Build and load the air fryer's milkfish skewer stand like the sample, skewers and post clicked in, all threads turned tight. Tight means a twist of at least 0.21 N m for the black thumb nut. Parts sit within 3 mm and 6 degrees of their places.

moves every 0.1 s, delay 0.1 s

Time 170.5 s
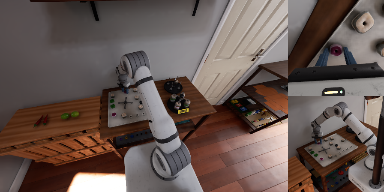C548 R456665408500600500584500446042e492553340

hold
hold
R500499500500500500497
R500499500500500500496
hold
R500500500500500500497
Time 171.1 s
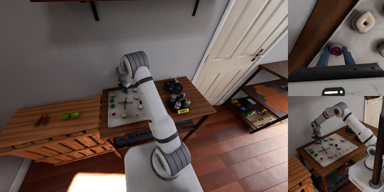C548 R456665408500600500584500446038e492553341

hold
R500500500500500500497
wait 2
R501493500
R502482500
R513473502500498500500
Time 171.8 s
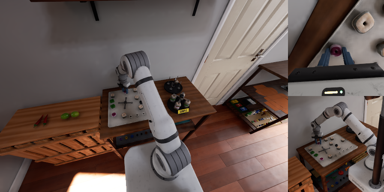C548 R456663408500600500584500446034e493552340

R531473506500495500500
R547478511500492500500
R555483513500491500500
R557485513500490500500
R557486513500490500500
